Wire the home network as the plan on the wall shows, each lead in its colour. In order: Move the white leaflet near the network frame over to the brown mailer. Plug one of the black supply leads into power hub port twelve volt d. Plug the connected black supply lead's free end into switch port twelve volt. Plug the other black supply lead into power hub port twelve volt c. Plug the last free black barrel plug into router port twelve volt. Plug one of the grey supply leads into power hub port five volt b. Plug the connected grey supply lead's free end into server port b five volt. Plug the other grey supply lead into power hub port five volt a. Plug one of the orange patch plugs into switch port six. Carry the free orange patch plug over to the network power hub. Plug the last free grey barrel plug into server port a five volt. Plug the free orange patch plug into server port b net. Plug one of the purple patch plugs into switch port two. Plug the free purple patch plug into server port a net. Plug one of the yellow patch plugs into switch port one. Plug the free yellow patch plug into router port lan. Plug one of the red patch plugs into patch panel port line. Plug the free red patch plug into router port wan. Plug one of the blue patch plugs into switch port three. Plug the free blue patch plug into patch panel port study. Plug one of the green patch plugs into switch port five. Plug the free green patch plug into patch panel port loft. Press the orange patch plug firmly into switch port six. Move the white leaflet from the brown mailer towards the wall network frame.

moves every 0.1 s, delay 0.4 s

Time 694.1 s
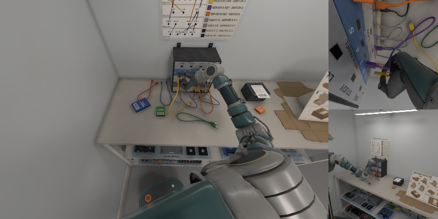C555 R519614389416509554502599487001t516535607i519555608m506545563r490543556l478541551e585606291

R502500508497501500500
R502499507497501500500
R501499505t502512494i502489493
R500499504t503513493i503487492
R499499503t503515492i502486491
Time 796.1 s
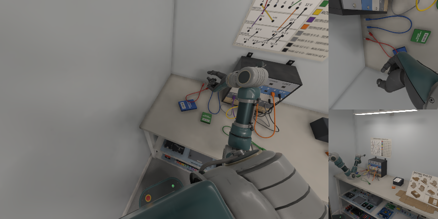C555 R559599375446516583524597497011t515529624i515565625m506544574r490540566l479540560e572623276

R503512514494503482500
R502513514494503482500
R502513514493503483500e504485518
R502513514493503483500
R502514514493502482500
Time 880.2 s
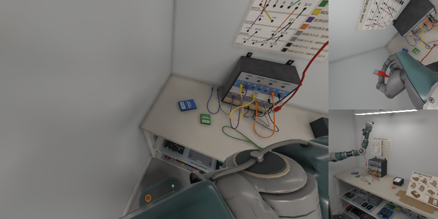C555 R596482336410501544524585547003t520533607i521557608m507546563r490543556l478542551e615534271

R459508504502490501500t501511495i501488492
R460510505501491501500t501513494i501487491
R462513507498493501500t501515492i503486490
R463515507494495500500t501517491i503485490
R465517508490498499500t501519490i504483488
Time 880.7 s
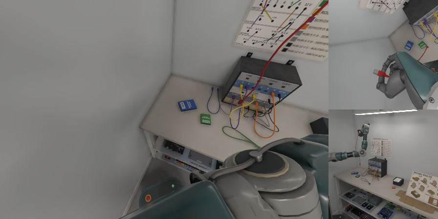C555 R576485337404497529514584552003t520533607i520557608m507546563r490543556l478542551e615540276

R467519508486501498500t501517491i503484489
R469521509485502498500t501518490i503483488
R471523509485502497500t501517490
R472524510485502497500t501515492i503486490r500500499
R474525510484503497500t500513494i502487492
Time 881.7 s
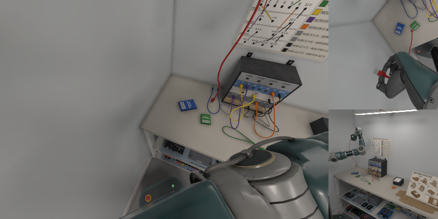C555 R544506347404510524515597518003t519533607i520557608m507546563r490543555l478542551e614533276

R501534494489508486500e498496501
R504534494490508486500
R506534494490508485500
R508534493490507485500
R510533492490507485500e497487495
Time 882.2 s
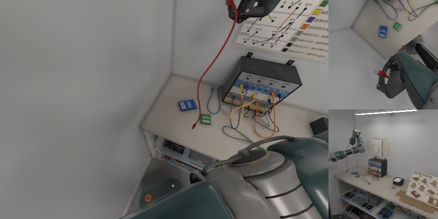C555 R540523348411534530534594492003t519533607i518557608m507545563r490543555l478542551e612525276

R513530492494506483500e496479487
R516526491499505481500t501510495e494473480
R519524489502503480500t501512494i503488492e496480480
R521524489503503480500t501514493i503486491
R523525489502503480500t501516492i503485490
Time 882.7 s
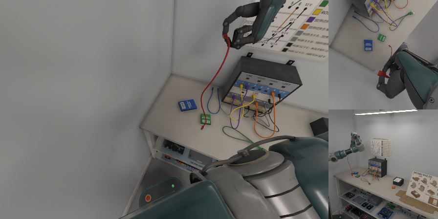C555 R545543345427561532554579471003t519533607i518557608m507545563r490543555l478542551e610521274

R524526490502503480500t501518490i504483488
R523526490502503480500t501519489i504482487
R523525492502503480500
R523526493502503481500
R523528495501503482500
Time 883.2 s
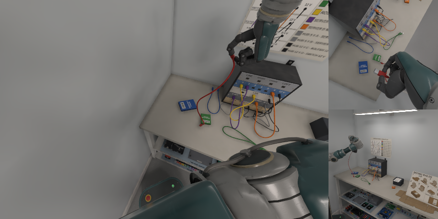C555 R557557341454581538576557469003t519533607i519557608m507545563r490543555l478542551e608511266

R524529497500503484500
R525530499498503487500
R524529500497502489500t501517490i504483488
R523529502497502490500t501519489i504482487
R523529503497502490500
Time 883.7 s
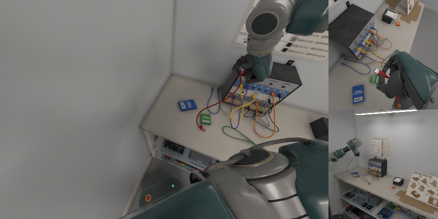C555 R571571338485590541589531467003t519533607i518557608m507545563r490543555l478542551e606507264

R523529504497502489500t501517490i504483488e501511519
R522528504497502488500t501518490e511531520
R521528504497502488500t500517490e516544519
R521525506498502492500t500515492i503486490m500501499e511535514
R520522508499501496500t500514493i503486491
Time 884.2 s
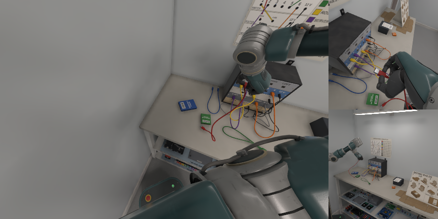C555 R584586338503593537592512463003t519533607i519557608m507545563r490543555l478542551e605507270

R517517511t500515492
R514515512500500499500t499513493i502487491
R512511511t499509495i502490494
R509508508
R505504503
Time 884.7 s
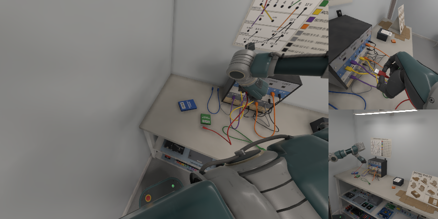C555 R596600342517593533592497460004t519533607i519557608m507546562r490543555l478542551e609522278

Rt501509496
hold
hold
hold
hold
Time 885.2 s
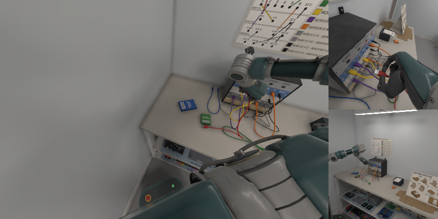C555 R601605346517593533592497460003t518533607i520557608m507546562r490543555l478542551e610526280

hold
R500499499
hold
hold
R499499499
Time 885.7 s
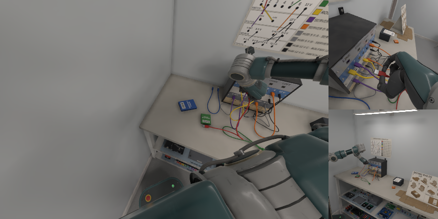C555 R601604346517593533592497460003t518533607i520557608m507546562r490543555l478542551e610526280

hold
R499499499
R500499502
R502499505501500500500
R503499508
R503499510501501500500
R503499510501501500500
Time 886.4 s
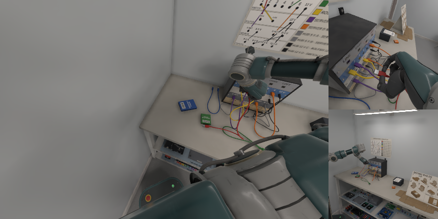C555 R601604347517593533592497460003t518533607i520557608m507546562r490543555l478542551e610526280

R504499510502500500500
R504499511
R504499511502500500500
R503499510
R503499510502500501500
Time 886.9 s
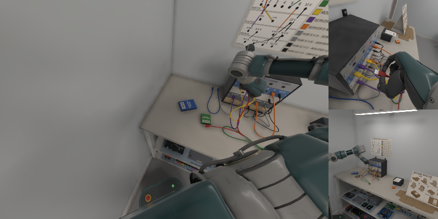C555 R603604351518592534591497460003t518533607i520557608m507546562r490543555l478542551e611529281

R503499510
R504499511502500500500t502509496m500499501
R504500511
R504499510502501500500
R503499507
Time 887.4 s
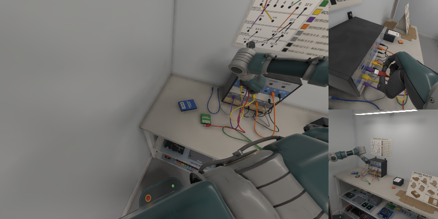C555 R605604357517592536592499460003t518533607i520557608m507546562r490543555l478542551e611533283

R502499505
R501499504
R501499504e500507502
R501500503e499504503
R501499503500501500500e499504503
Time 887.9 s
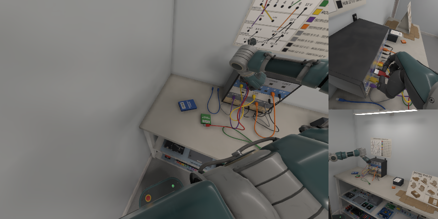C555 R607604363517591539591501459003t518533607i520557608m507545563r490543555l478542551e612540284

Ri500489493
R501499502t503512494i501488492
Rt503514493i503486491
Rt503516492i504485490
Rt503518490i504484489
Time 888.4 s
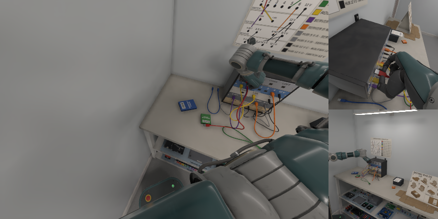C555 R608604366517591538591501459003t518533607i520557608m507545563r490543555l478542551e612543286

Rt503520489i504482488
hold
hold
hold
hold
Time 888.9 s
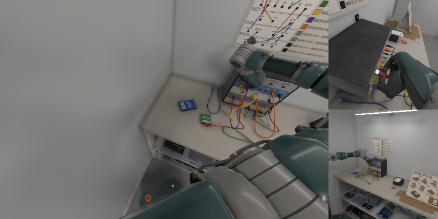C555 R608605366517591538591501458003t519533607i518557608m507545563r490543555l478542551e612544286

R501498500500499501500t503523486i505480485e500497499
R502498501499498502500t503526483i506478482e500495499
R502497502i506477482e499492500
R502497503500500501500i506477481e498491502
R502498503
R501498503
R501499503501501500500
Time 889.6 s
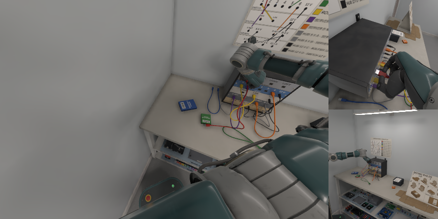C555 R608604366515591538592501460003t519533607i518557608m507545563r490543555l478542551e612542286

hold
R501499502500502500500
R501498501500501500500
R501498498500499500500
R499499495500496500500t503521487i504482487
